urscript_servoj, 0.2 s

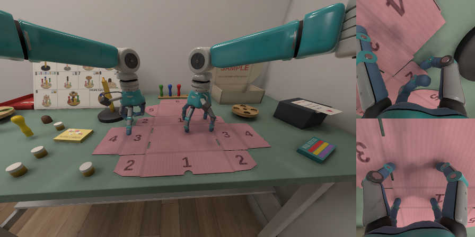R joints 76 22 -78 59 82 -77 6, 543 -97 865, 1 0 -100, 70 71 1, 105, tips 0 -59 123, 60 0 123, 0 59 124, -59 0 123. L joints 75 22 -76 49 84 -78 -49, 570 133 863, -2 -1 -100, 0 100 -1, 0, tips 0 20 111, 98 0 106, 0 17 79, -99 0 106. Torso joints 484. Base. Head -3 30. Camera 163 -5 1103, 87 -5 -50, -5 -100 0
servoj([1.3203, 0.3881, -1.3631, 1.0291, 1.4376, -1.3464, 0.1029]) # right
rq_move(43) # right
set_thumb([0.000, -0.059, 0.123]) # right
set_index([0.060, 0.000, 0.123]) # right
set_middle([0.000, 0.059, 0.124]) # right
set_ring([-0.059, 0.000, 0.123]) # right
servoj([1.3099, 0.3862, -1.3270, 0.8587, 1.4695, -1.3603, -0.8555]) # left
rq_move(255) # left
set_thumb([0.000, 0.020, 0.111]) # left
set_index([0.098, 0.000, 0.106]) # left
set_middle([0.000, 0.017, 0.079]) # left
set_ring([-0.099, 0.000, 0.106]) # left
set_torso([0.484])
set_base([0.000, 0.000, 0.0000])
set_head([-0.0535, 0.5240])

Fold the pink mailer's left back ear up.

servoj([1.2945, 0.3654, -1.3728, 0.9863, 1.4330, -1.3186, 0.0762]) # right
rq_move(38) # right
set_thumb([0.000, -0.061, 0.123]) # right
set_index([0.059, 0.000, 0.125]) # right
set_ring([-0.059, 0.000, 0.125]) # right
servoj([1.3008, 0.3602, -1.3276, 0.8081, 1.4652, -1.3473, -0.8817]) # left
rq_move(254) # left
set_index([0.098, 0.000, 0.107]) # left
set_middle([0.000, 0.018, 0.079]) # left
set_base([0.000, 0.000, -0.0001])
